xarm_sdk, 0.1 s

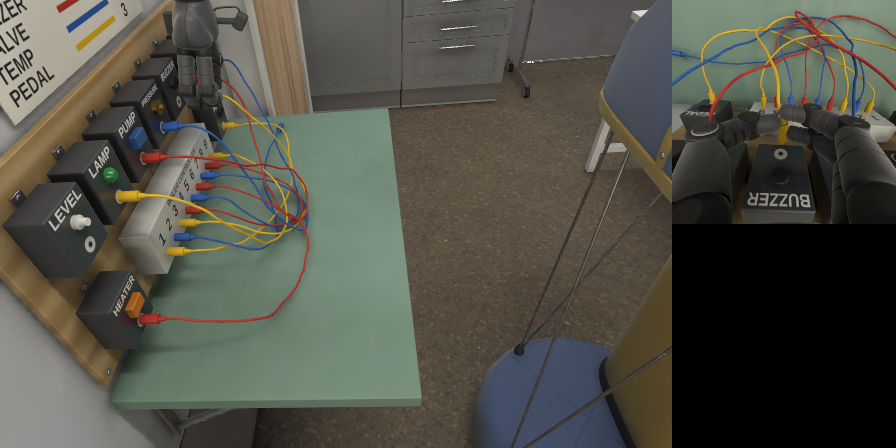R 834 -215 1053, 11 0 -99, -2 100 0, 2, tips 0 -15 159, 15 4 160, -15 14 162. Base. Camera 534 523 1410, 10 -73 -67, -99 -4 -9
arm.set_servo_cartesian([834.2, -214.7, 1053.3, 179.8, 6.5, -179.1])
arm.set_gripper_position(9)
arm.move_thumb(0.0, -15.1, 158.7)
arm.move_index(15.2, 3.8, 159.8)
arm.move_middle(-15.2, 14.2, 161.6)
base.move(0.0, 0.0, 0.0)

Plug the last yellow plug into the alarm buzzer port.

arm.set_servo_cartesian([834.3, -214.7, 1052.9, 179.8, 6.5, -179.2])
arm.set_gripper_position(0)
arm.move_thumb(0.0, -2.0, 150.6)
arm.move_index(15.2, -6.4, 153.6)
arm.move_middle(-15.2, 0.1, 154.4)
